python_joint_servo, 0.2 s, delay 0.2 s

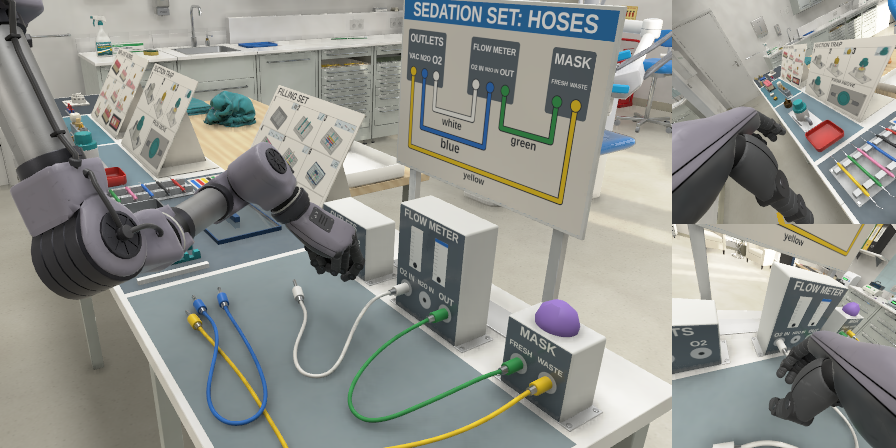R joints -15 29 105 -8 -74 98, 387 -502 961, 26 8 -96, 18 -98 -3, 28, tips 15 25 124, 22 68 125, 5 68 125, -11 40 66, -27 38 59. L joints 15 -2 116 -23 -93 43, 516 321 1141, 20 -10 -97, -66 -75 -6, 96, tips 15 12 123, 26 -105 124, 5 -106 125, -16 -106 122, -40 -102 103. Torso joints 627. Base. Camera -436 -866 1430, 84 37 -39, 40 -92 0
right.servo_j([-0.268, 0.509, 1.825, -0.141, -1.286, 1.713])
right.gripper.move(0.028)
right.move_thumb(0.015, 0.025, 0.124)
right.move_index(0.022, 0.068, 0.125)
right.move_middle(0.005, 0.068, 0.125)
right.move_ring(-0.011, 0.040, 0.066)
right.move_little(-0.027, 0.038, 0.059)
left.servo_j([0.263, -0.035, 2.023, -0.406, -1.626, 0.747])
left.gripper.move(0.096)
left.move_thumb(0.015, 0.012, 0.123)
left.move_index(0.026, -0.105, 0.124)
left.move_middle(0.005, -0.106, 0.125)
left.move_ring(-0.016, -0.106, 0.122)
left.move_little(-0.040, -0.102, 0.103)
torso.move(0.627)
base.move(0.000, 0.000, 0.000)

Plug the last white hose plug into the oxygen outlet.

right.servo_j([-0.427, 0.476, 1.909, -0.190, -0.974, 1.465])
right.move_middle(0.005, 0.069, 0.126)
left.servo_j([0.263, -0.036, 2.022, -0.408, -1.625, 0.747])
base.move(0.000, 0.000, 0.001)
